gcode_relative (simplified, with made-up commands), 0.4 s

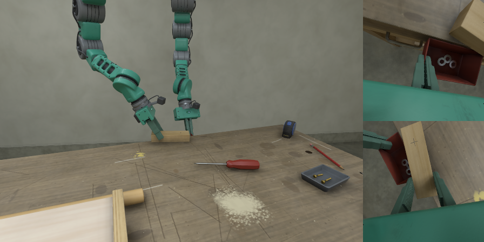R 259 -177 959, 35 35 -87, 70 -71 0, 43. L 292 -31 911, 43 -25 -87, -50 -87 0, 2. Base. Camera 790 -676 1281, -61 72 -34, 75 66 2

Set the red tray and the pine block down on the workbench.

T1 G91 G1 X30.8 Y-43.7 Z15.0 A0.1 B0.0 C-9.0 S31.0
T2 G91 G1 X-2.6 Y18.6 Z46.5 A0.0 B0.0 C0.0 S0.1
